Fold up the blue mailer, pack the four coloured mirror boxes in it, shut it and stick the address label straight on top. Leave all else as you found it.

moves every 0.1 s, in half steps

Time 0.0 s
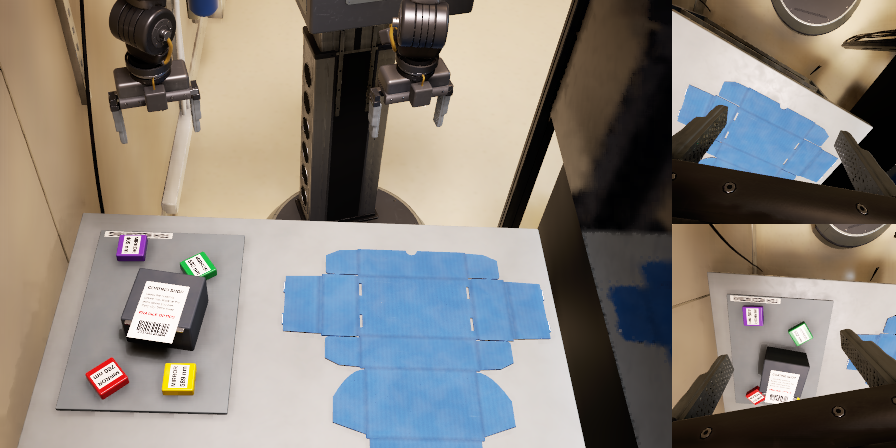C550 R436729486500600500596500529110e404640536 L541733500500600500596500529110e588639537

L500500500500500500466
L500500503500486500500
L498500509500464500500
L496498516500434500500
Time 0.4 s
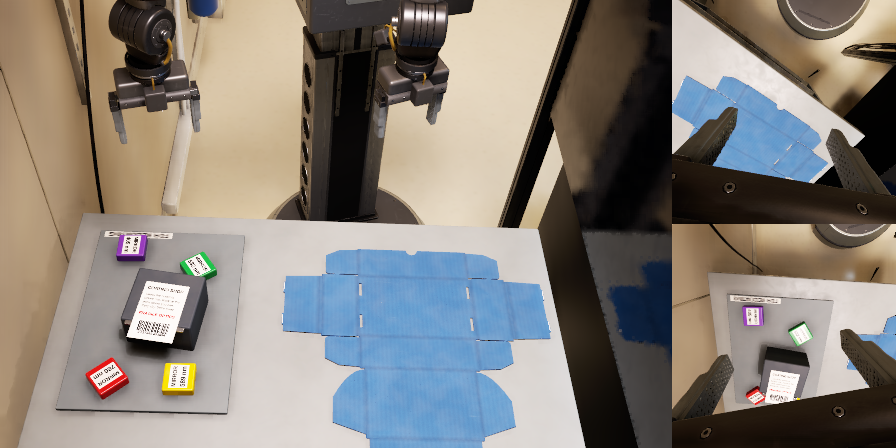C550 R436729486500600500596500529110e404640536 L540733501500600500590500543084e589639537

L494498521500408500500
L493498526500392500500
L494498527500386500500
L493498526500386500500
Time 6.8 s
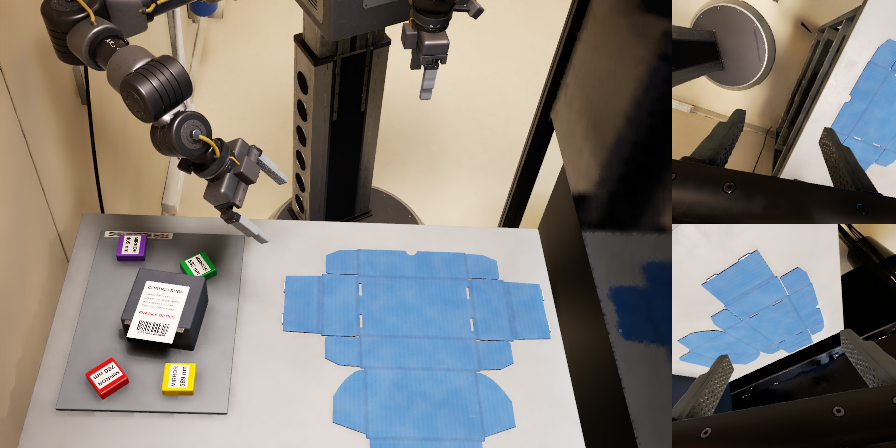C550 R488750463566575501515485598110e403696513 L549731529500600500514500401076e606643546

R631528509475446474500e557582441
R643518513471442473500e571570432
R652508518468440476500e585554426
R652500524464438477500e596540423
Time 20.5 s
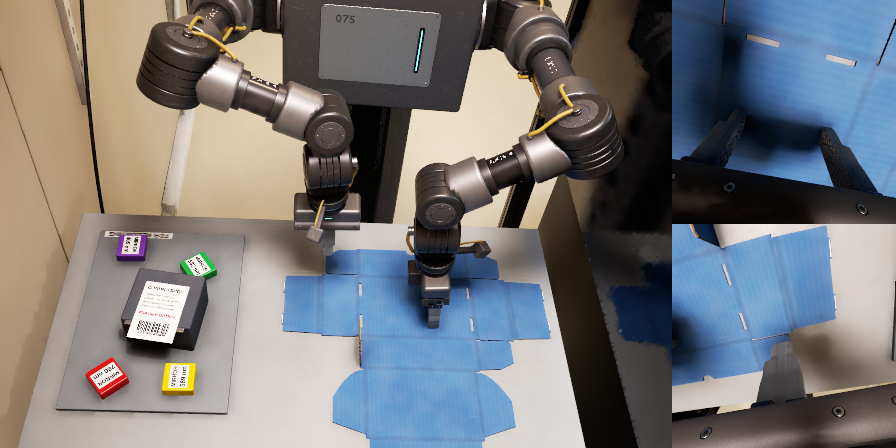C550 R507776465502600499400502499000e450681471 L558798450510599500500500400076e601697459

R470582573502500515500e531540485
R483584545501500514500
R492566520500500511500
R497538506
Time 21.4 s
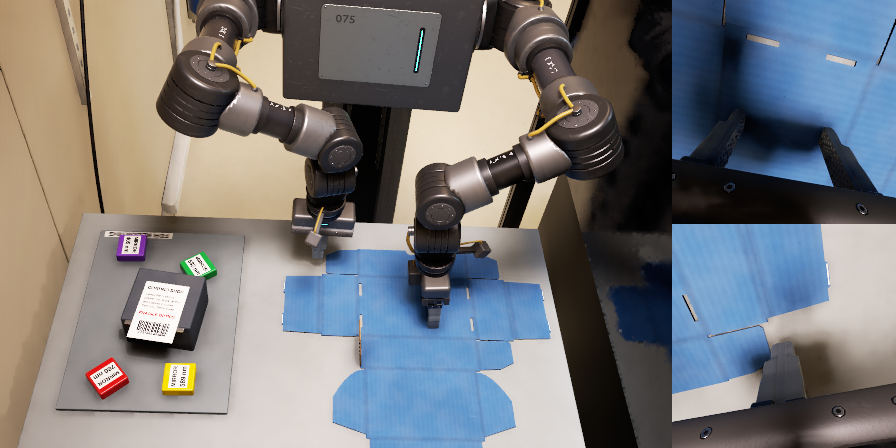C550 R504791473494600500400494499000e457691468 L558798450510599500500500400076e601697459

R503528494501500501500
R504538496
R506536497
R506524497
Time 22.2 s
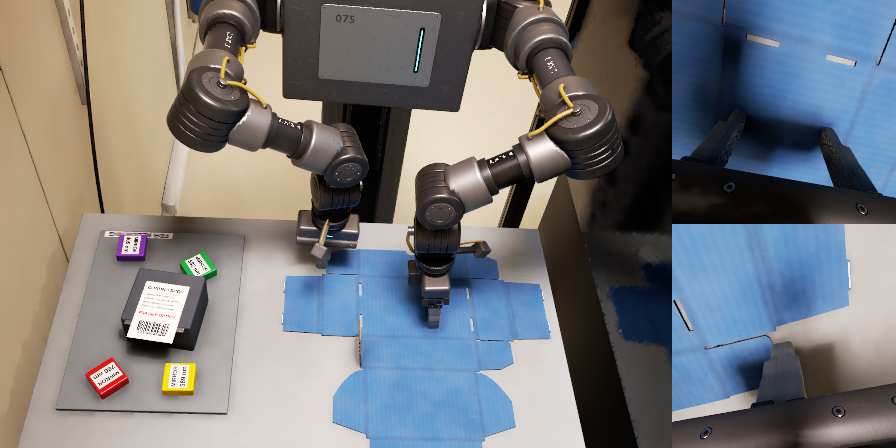C550 R506798473492600500400492499000e460697466 L558798450510599500500500400076e601697459

R508492497
R510482498
R513472498
R518466498
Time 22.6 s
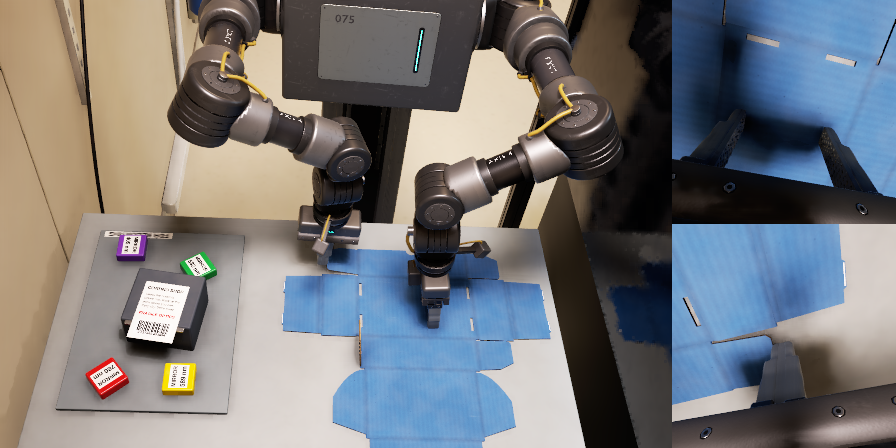C550 R507795473492600500400492499000e461695467 L558798450511599500500500400076e601697459

R525462499
R534462499
R541464497
R551472498501500493500
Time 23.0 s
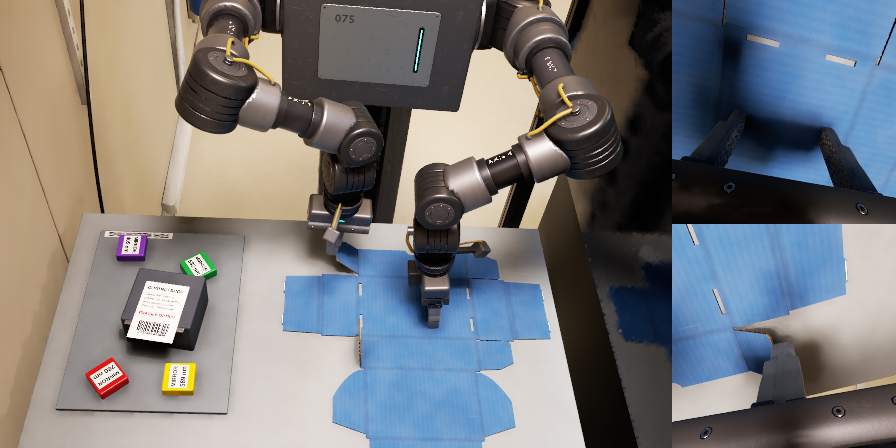C550 R512787473492600500400492500000e464689468 L558798450511599500500500400076e601697459

R562482498501500484500
R569502499500500476500e500510497
R568516497500500470500
R562530498500500467500
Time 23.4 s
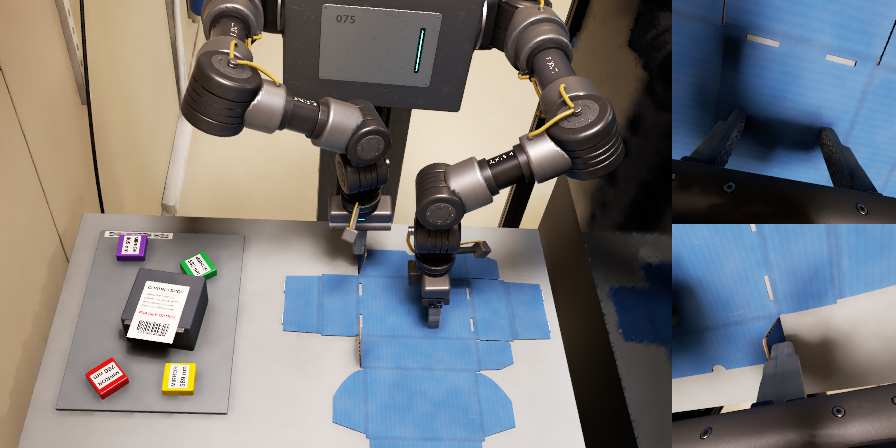C550 R525787473507600501400507499000e465690467 L558798450510599500500500400076e601696459

R554540498500500467500
R538546497500500470500
R524544498500500473500
R510536498499500480500
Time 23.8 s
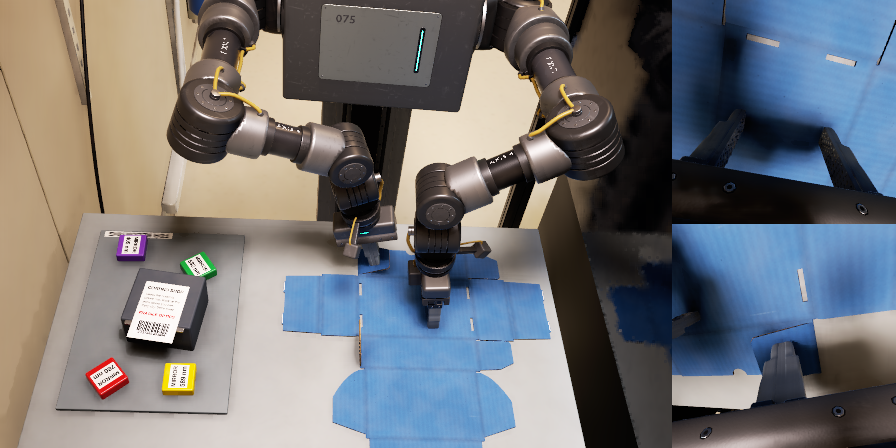C550 R532795473527596501404527500000e459702466 L558798450510599500500500400076e601696459

R501524499500500489500
R499512499
hold
R489482498502500507500
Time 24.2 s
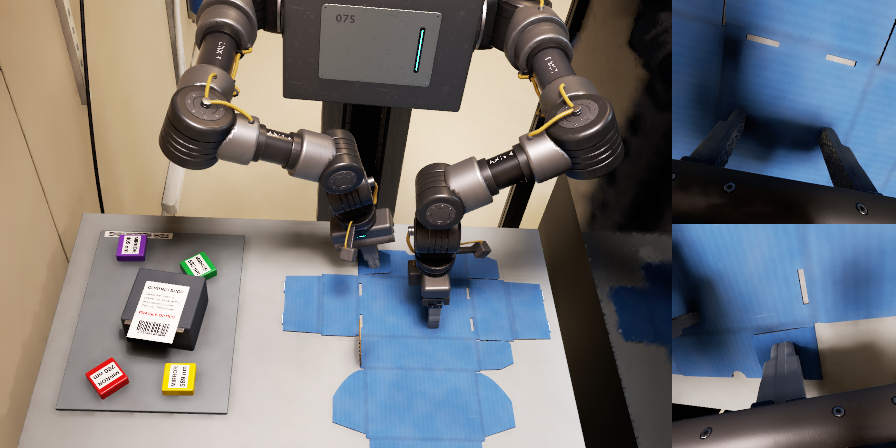C550 R532797473530595500405530499000e455706466 L558798450510599500500500400076e601697459

R476438494502500515500
R454402488499500521500
R431400483500500524500e482388522
R407422474501500525500
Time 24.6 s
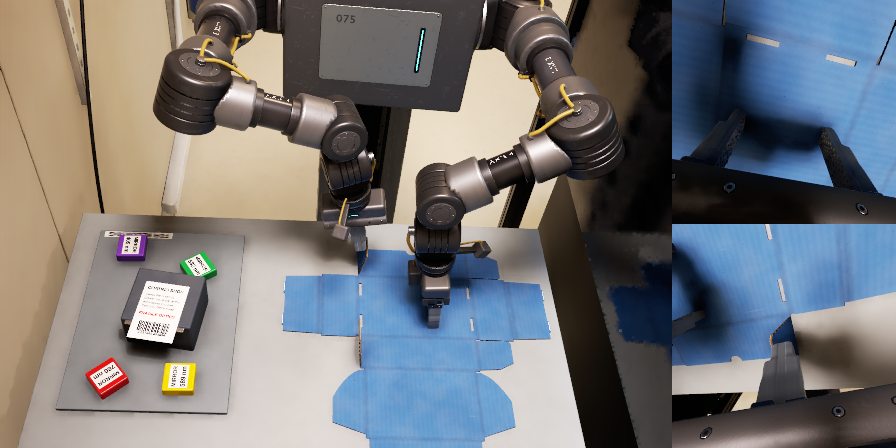C550 R522780471516599500401516499000e454690468 L558798450510599500500500400076e601697459

R387450466501500525500
R378480461501500525500
R375506458501500525500
R384534458501500525500
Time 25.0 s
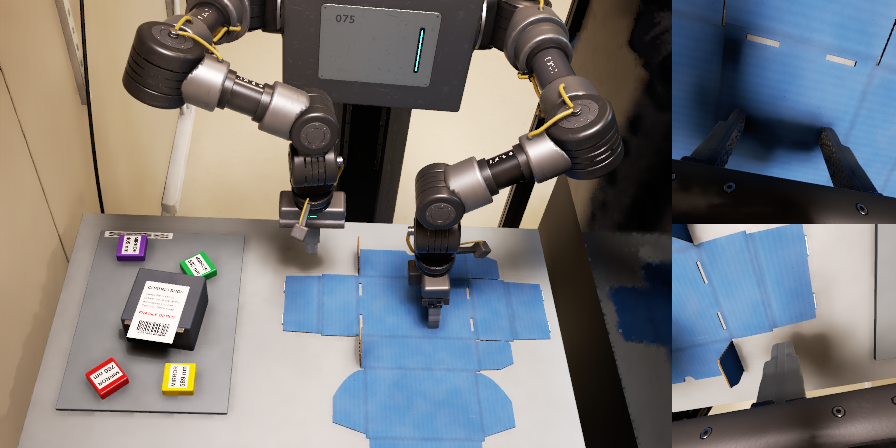C550 R498777464500600500400500499000e445682472 L558798450510599500500500400076e601697459

R398562460501500525500e488526495
R422576469500500524500e507536487
R454574479499500518500e523542483
R478554491499500513500
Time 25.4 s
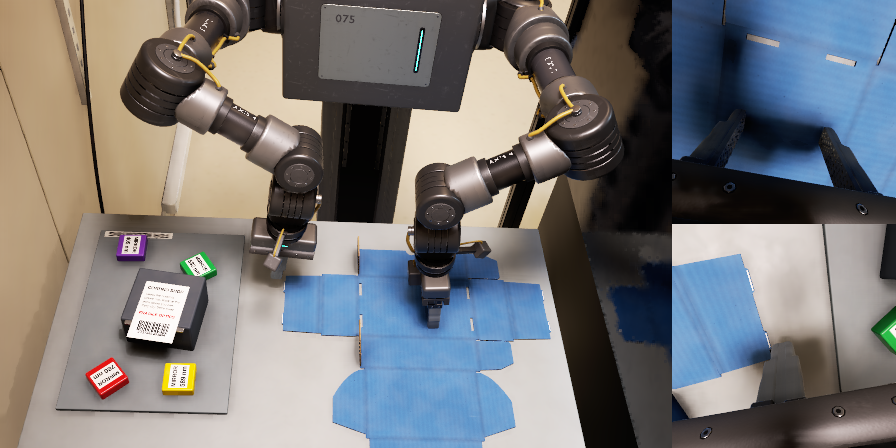C550 R485790458486599501401486499000e444688470 L558798450510599500500500400076e601696459

R494528495
R500508497
hold
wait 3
R501502496
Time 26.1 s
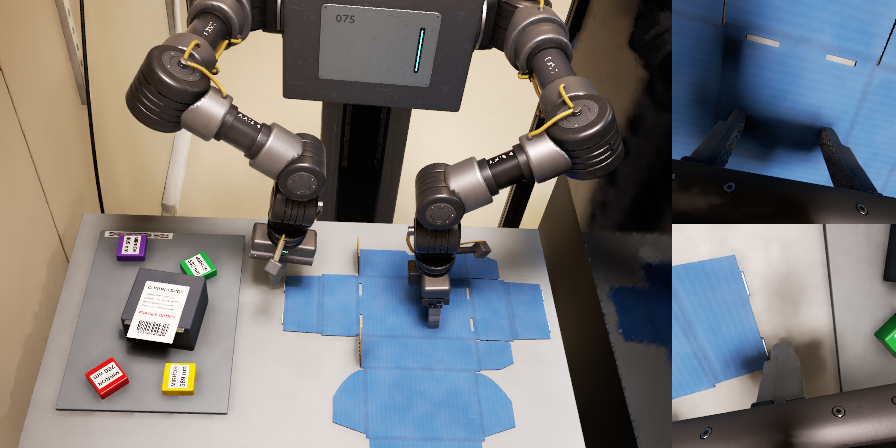C550 R484792458484599500401484499000e446690469 L558798450510599500500500400076e601696459

hold
hold
hold
R493514496502500504514
R487526496502500507500
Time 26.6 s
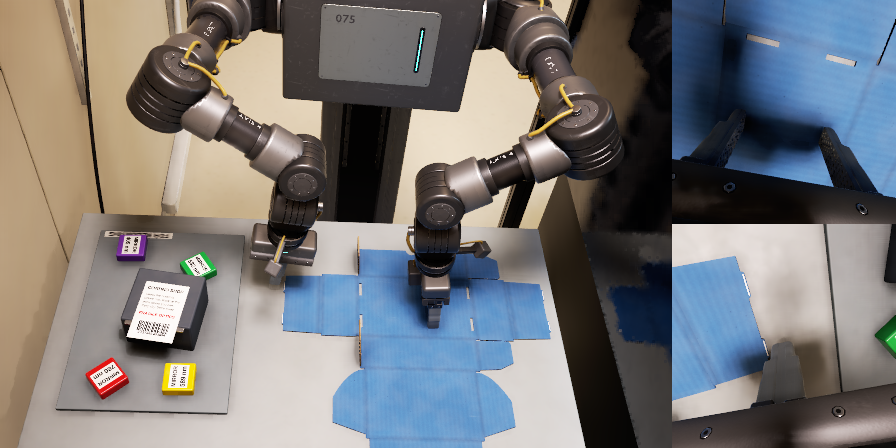C550 R484793458484599500401484499000e446691469 L558798450510599500500500400076e601696459

R491532498500500506500
R499528499
R507516498
R510508498
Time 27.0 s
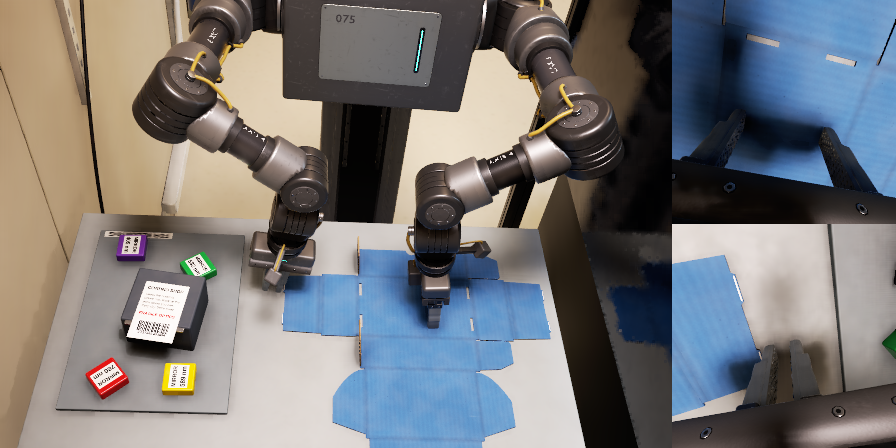C550 R483798458481598500402481499014e448695468 L558798450510599500500500400076e601696459

R513504498
R513502498
R510494498
R507484498
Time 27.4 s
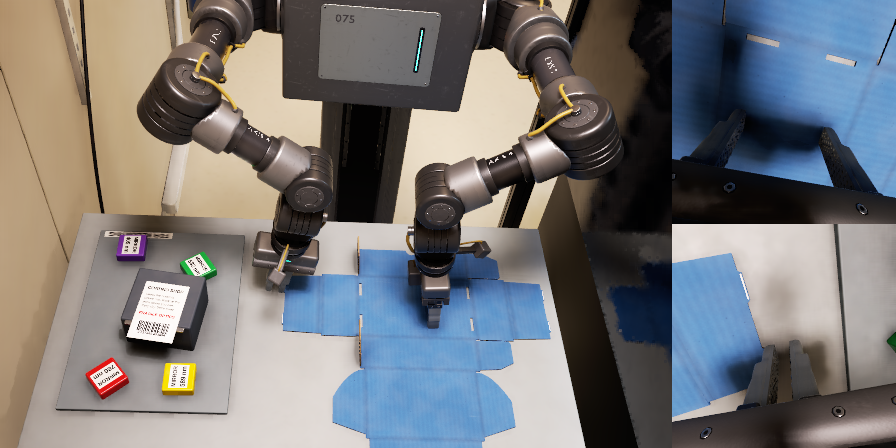C550 R485798458481598500402481500013e450695468 L558798450511599500500500400076e601696459

R510474498
R513466498
R518458498501500496500
R524448498501500493500
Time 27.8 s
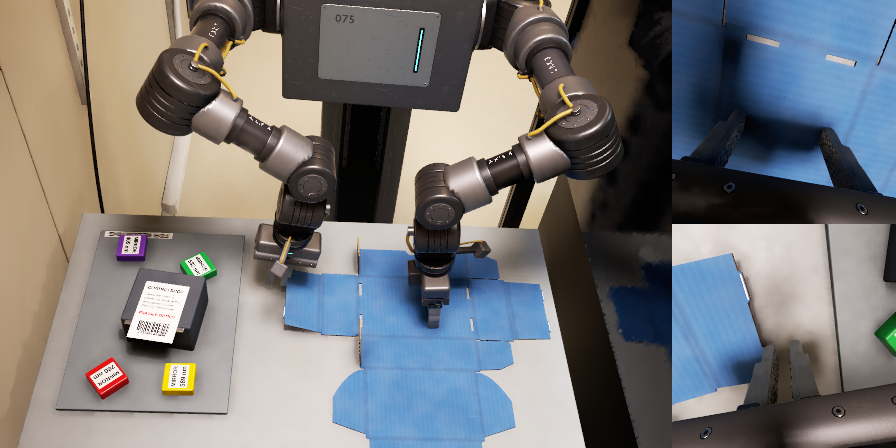C550 R486791458481598500402481500013e450690468 L558798450511599500500500400076e601696459

R534442499501500487500
R542438498499498483500
R554442498501498479500e486460515
R559446498501500479500
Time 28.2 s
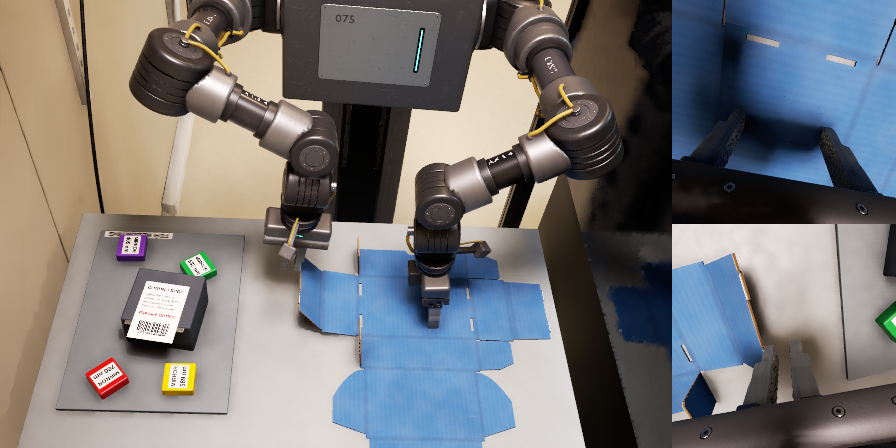C550 R493780458490600500400490499014e447683471 L558798450511599500500500400076e601696459

R565456497499500475500
R564466499500500473500
R565478497502500474500
R568490497502500480500
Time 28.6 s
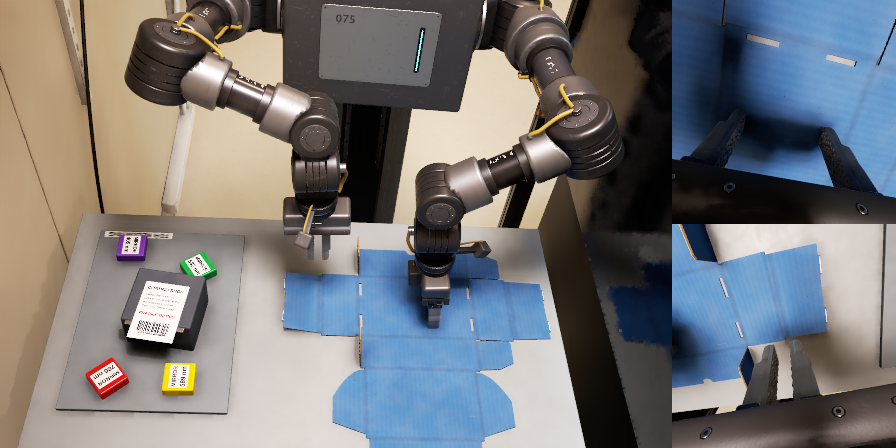C550 R506772458507600500400507499014e445681472 L558798450510599500500500400076e601696459

R566498499500500489500
R561500499
R537500499
R510500498
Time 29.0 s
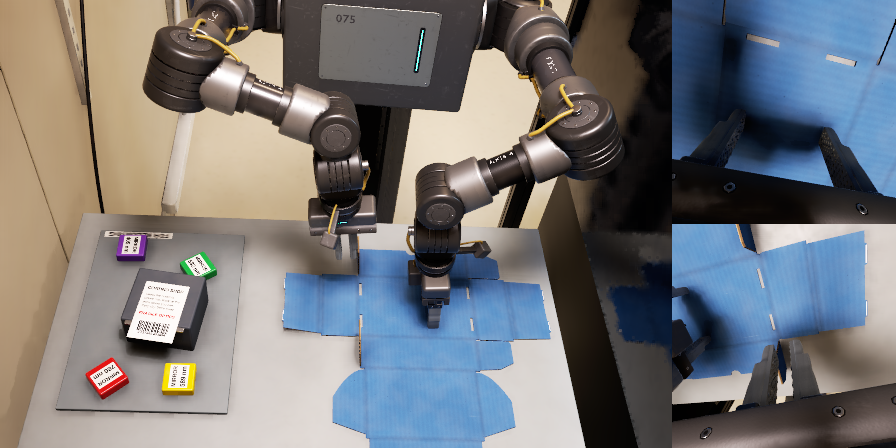C550 R517772458512599500401512499014e452682470 L558798450510599500500500400076e601696459

R470496497500500506500
R445488498500500511500
R446476496500500511500
R465468497500500511500
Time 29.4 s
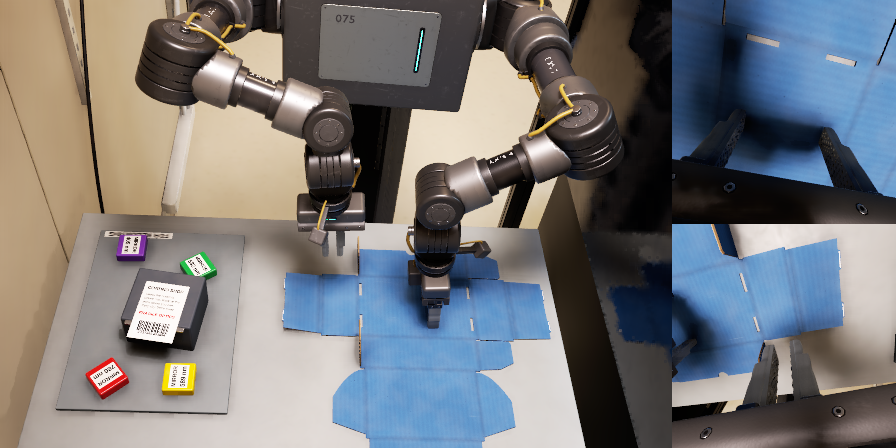C550 R509769458507600500400507499014e449679472 L558798450510599500500500400076e601696459

R491466498500500511500e522462512
R511470497500500511500
R515480498
hold
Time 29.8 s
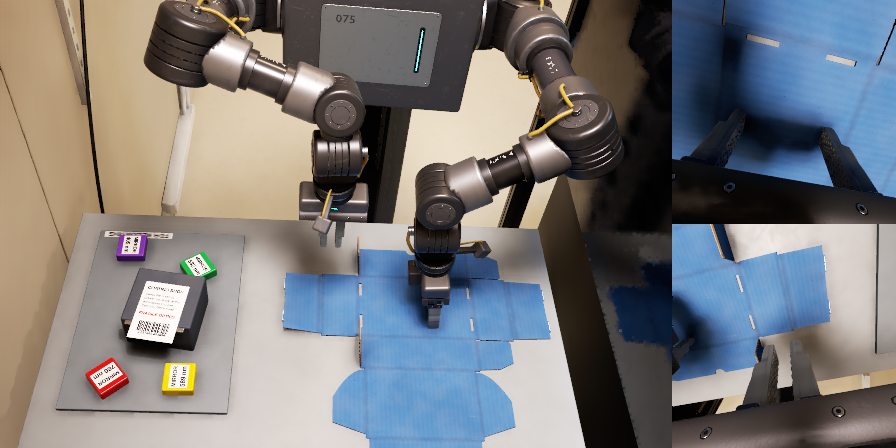C550 R510763458500600500400500499014e453673474 L558798450510599500500500400076e601697459

hold
hold
hold
R483504498501500501486
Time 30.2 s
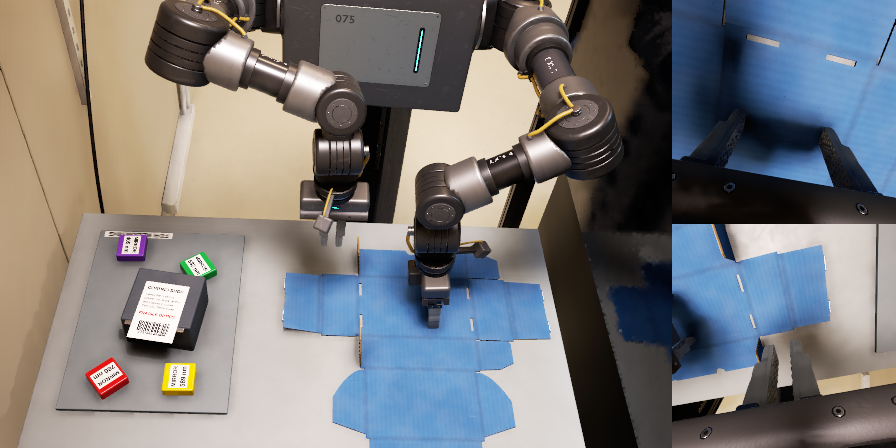C550 R509763458500600500400500499014e454673474 L558798450510599500500500400076e601696459

R462506497500500503500
R433516498502500504500
R419528499500500506500
R419548499500500506500
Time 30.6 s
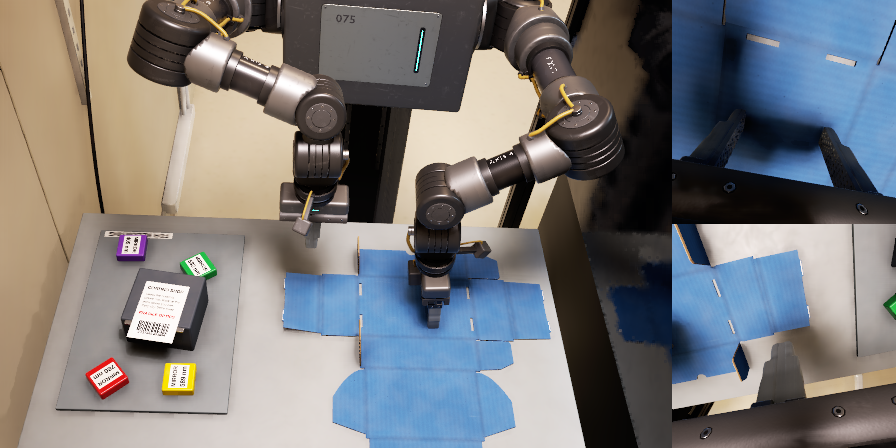C550 R498766458497600501400497499000e445674475 L558798450510599500500500400076e601697459

R431562499500500506500
R448576498500500506500e476542491
R460584499499502507500
R473590500499502507500
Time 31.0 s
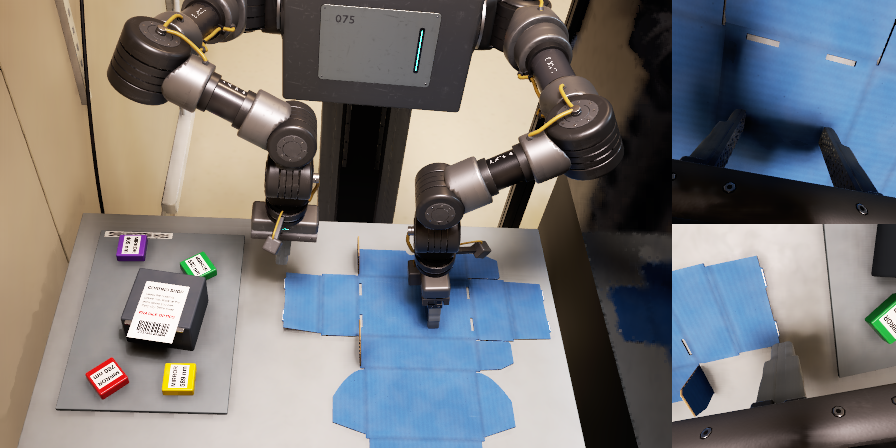C550 R487779459494600500400494499000e439683473 L558798450510599500500500400076e601697459

R483592498500500506500
R491578498500500506500
R496558499
R501540499
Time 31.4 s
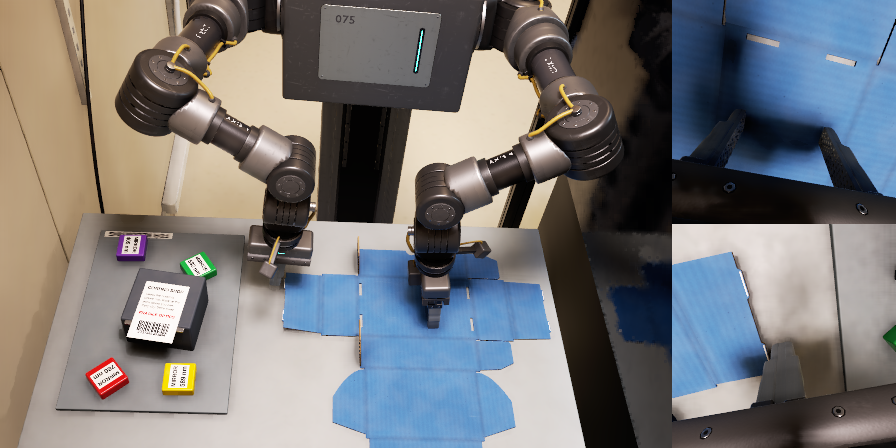C550 R485795459490599500401490500000e441694470 L558798450510599500500500400076e601696459

R503532497
R507520498
R510508498
R513504498
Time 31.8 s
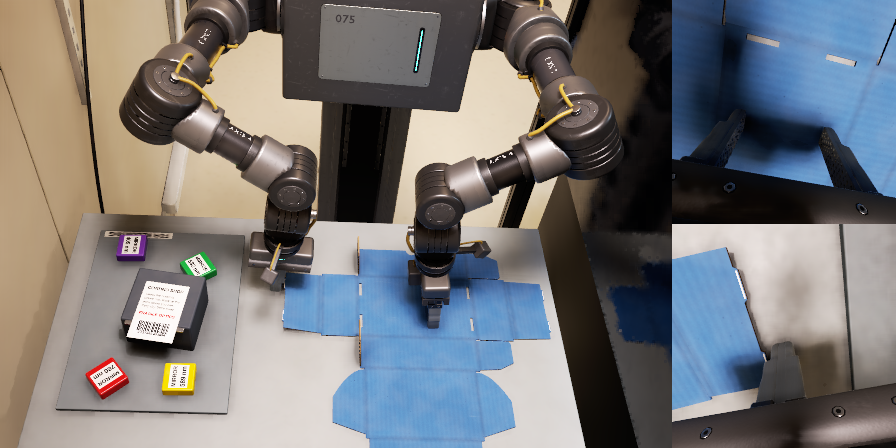C550 R485798459489599500401489500000e442697469 L558798450510599500500500400076e601697459

R517504499
R514496497
R511486497
R508474497
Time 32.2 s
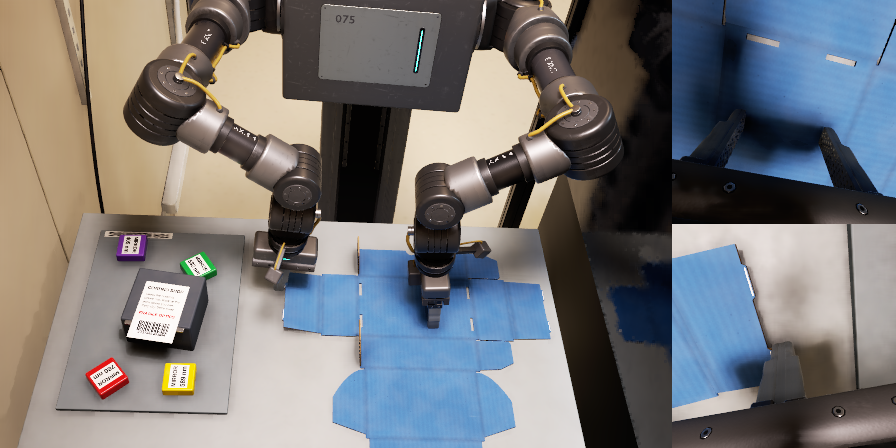C550 R487797459489599500401489500000e444696469 L558798450511599500500500400076e601697459

R508464497
R514454497500500497500e502462507
R520448496500500494500e499456510
R530440497501500490500
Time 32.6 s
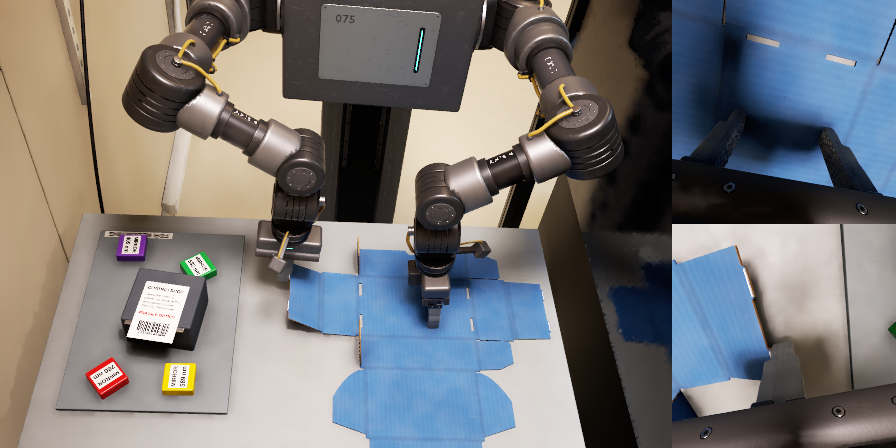C550 R489789459491600500400491500000e444689470 L558798450510599500500500400076e601696459

R537438499501500487500
R548440498499500483500
R555446496501500482500
R562454498502500480500
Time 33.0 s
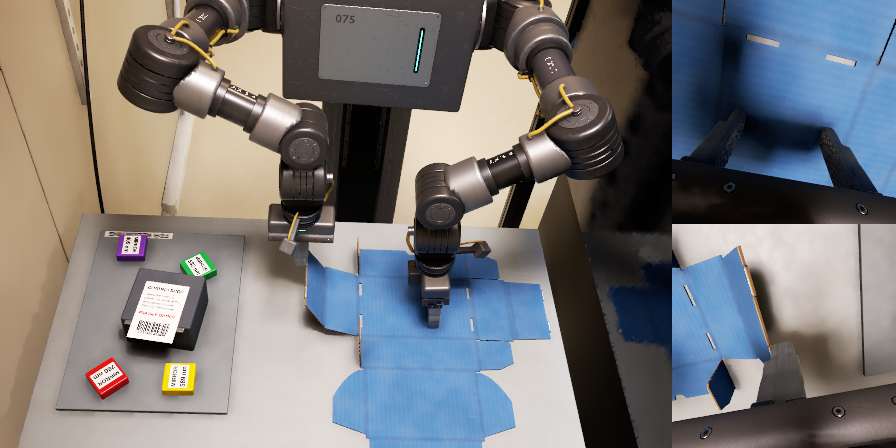C550 R498777459501600500400501500000e443683472 L558798450510599500500500400076e601697459

R566462496501500482500
R571478497499500486500
R571492497500500492500
R566500499500500494500
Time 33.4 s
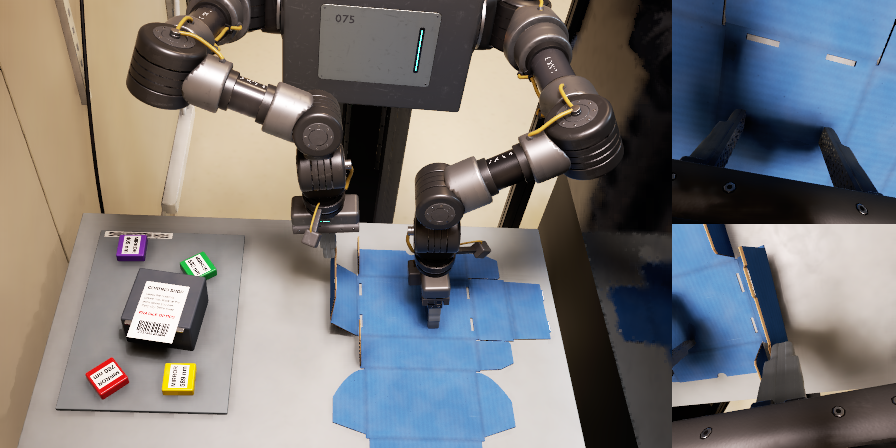C550 R509772459510599500401510500000e447682471 L558798450511599500500500400076e601697459

R559500498
R537500499e532496497
R510500498
R472496498500500506500
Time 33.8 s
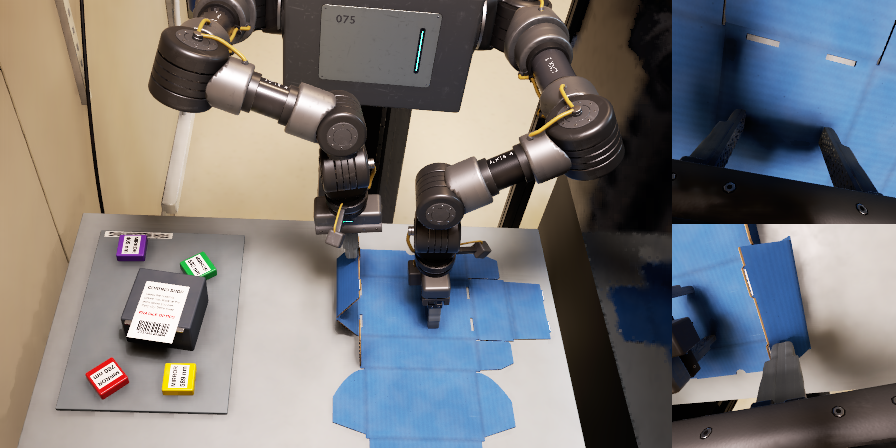C550 R519771459512599500401512500000e453682470 L558798450510599500500500400076e601697459

R445492498500500511500
R445480498502500513500
R465470497500500511500
R491464498500500511500
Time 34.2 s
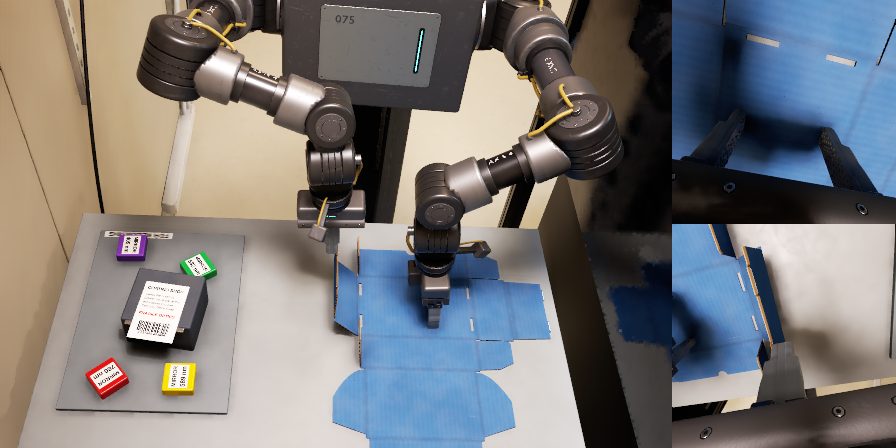C550 R509768459505600500400505500000e450677472 L558798450511599500500500400076e601697459

R511468497500500511500
R515480498
hold
hold
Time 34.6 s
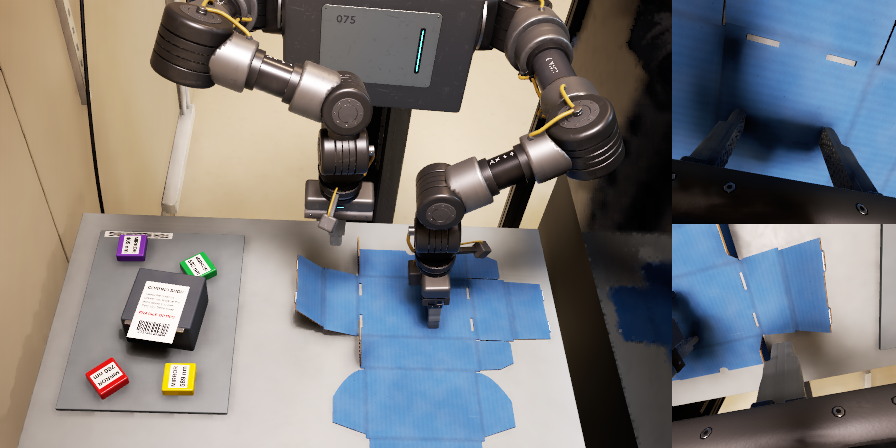C550 R511763459500600500400500500000e455674473 L558798450510599500500500400076e601697459

hold
hold
R501504482501522499540 L497486503500498500460
R503506467503548497540 L495460512500502500460
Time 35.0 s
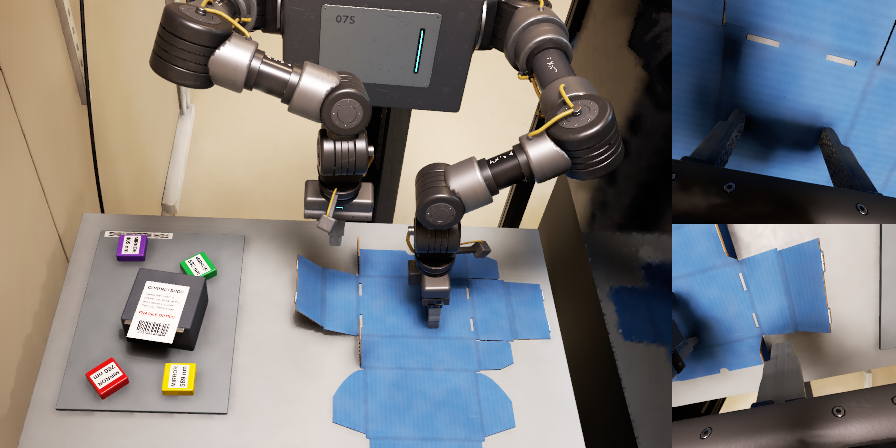C550 R511763458500600501400500504000e455674473 L558797450510599500500500400076e601696459

R515516457504580496540 L495454528501514499460e502460507
R532524459505602494540e529526486 L499470551504534498460e499466507
R548536468505616494540e538532486 L503484565510568498460e493470505
R554544479505618494540e535544483 L506488568513596498460
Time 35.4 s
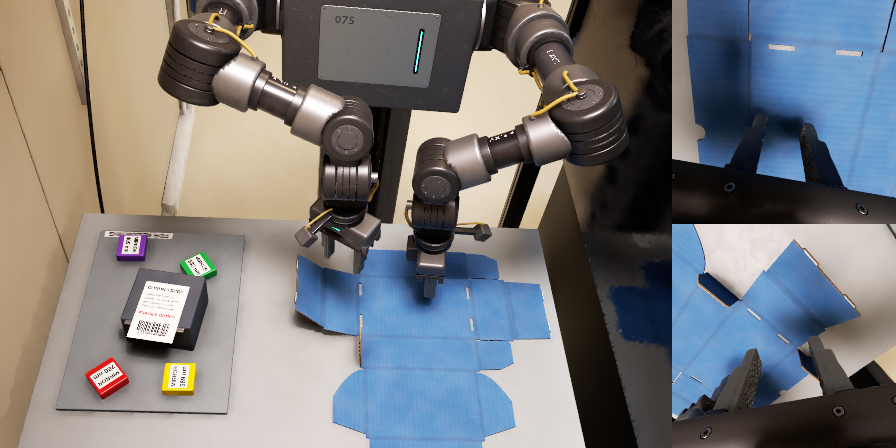C550 R516767450505600503423502564057e459679471 L557790459511599500477503403027e601689460

R552554491505618494539 L505488565515614498473
R545560495505614494500 L503490565515618498500
R537564499504588496500 L500488565515618498500
R528568502503558497500 L501488564515614498500
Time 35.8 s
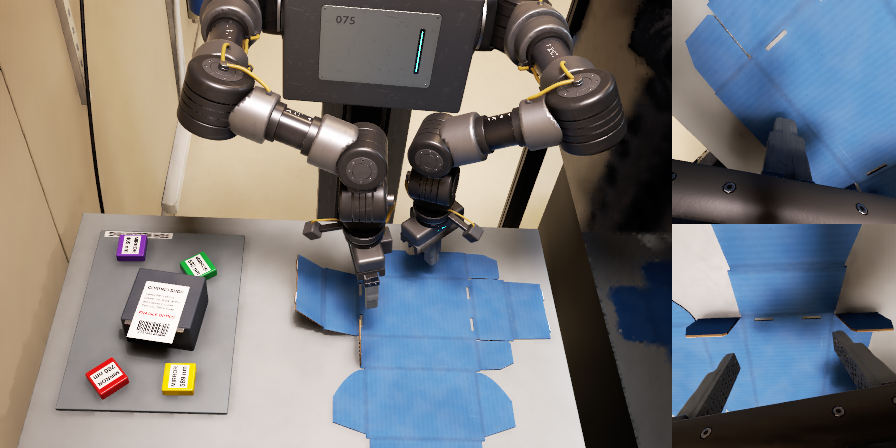C550 R525777448509600501480500598096e464693467 L558788470513599501421510440000e598685461

R517572502501530499500 L502490554513596498500e478482504
R507574501 L503494538510572498500e480486504
R497566500 L501496520506538500500
R493554502 L500500508503514500500
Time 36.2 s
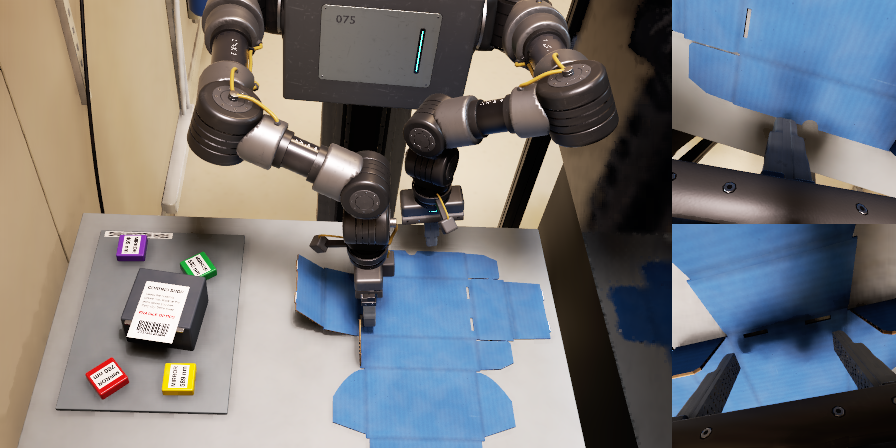C550 R528791449510599501500499600096e466704465 L558787480514599500401514497000e595682462

R489534500
R486520501 L501500501500500500500
R479508499499500499500 L500500500
R467502500
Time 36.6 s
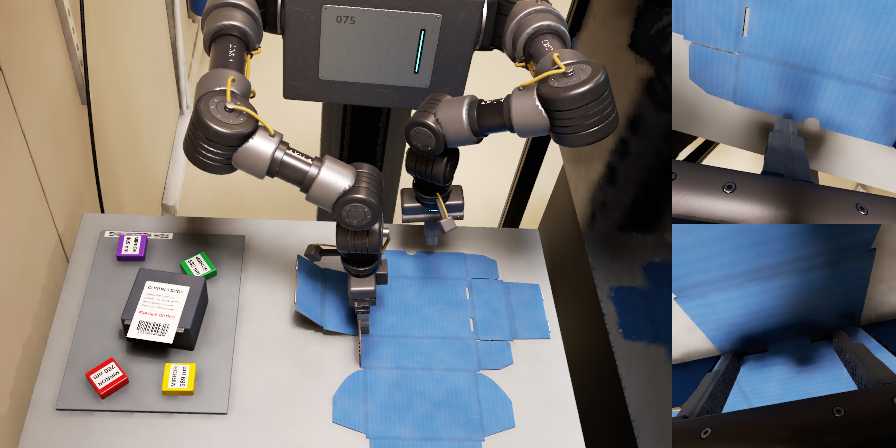C550 R525798449511599500499500600096e463707465 L559786480514599500401514500000e595682462

R449502499e452492502 L504502496
R433502498 L512504490
R425502499 L522506482
R425502499 L527508479
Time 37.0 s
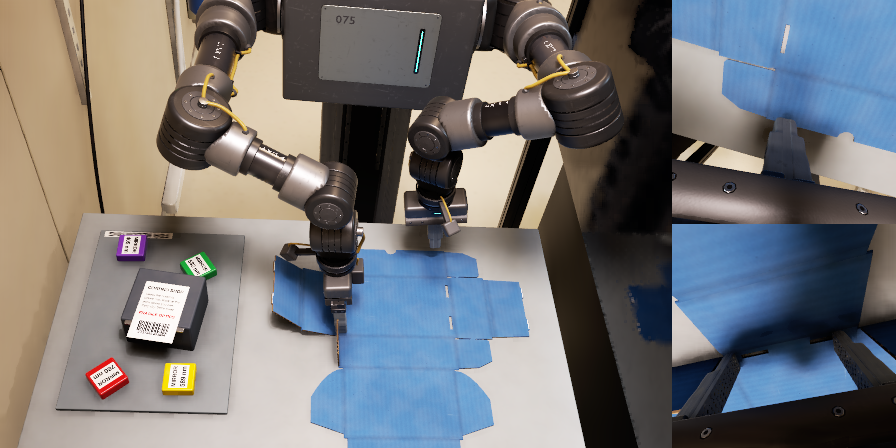C550 R514798448511599500499500600096e453706466 L561787478514599500401514500000e598683462

R425504499 L532508478
R428504499 L532508478
R441504500 L526506481
R456504500 L519504485
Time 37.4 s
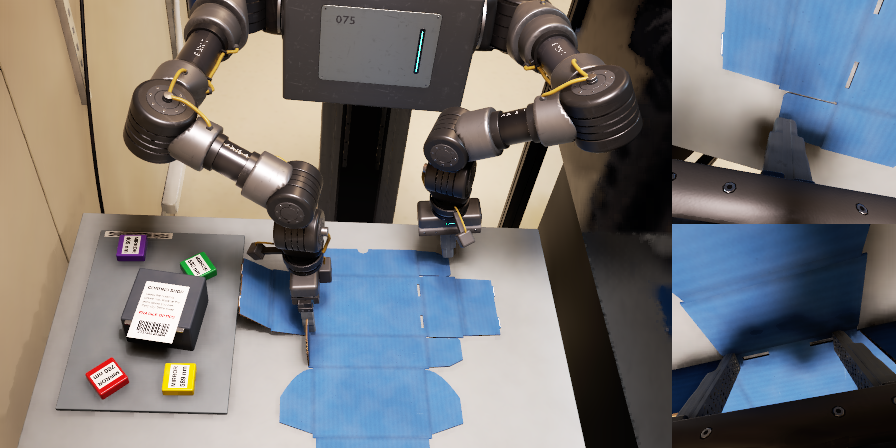C550 R500797448511599500499500600096e440705468 L567789474514599500401514500000e605685462

R483500501 L510502493
R504496501
R513498501
R511502500
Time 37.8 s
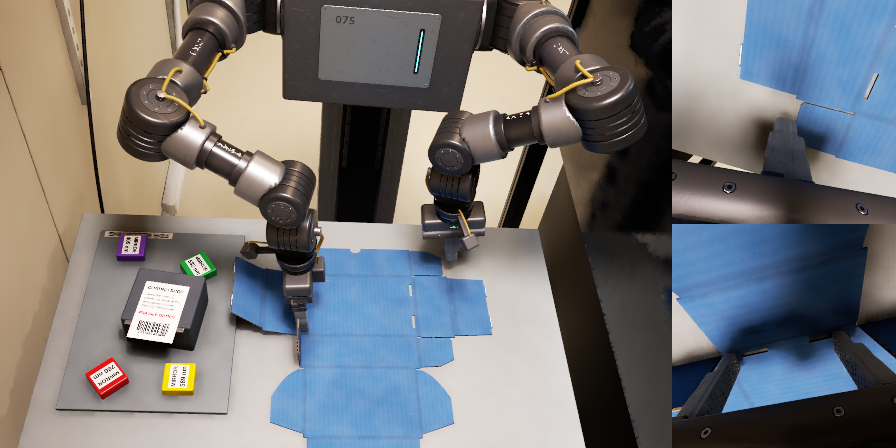C550 R499797448511599500499500600096e439705469 L568789473514599500401514500000e606685462

R506510500e510498498
R503516500e510506498 L500500500
R501516501e507508498
hold
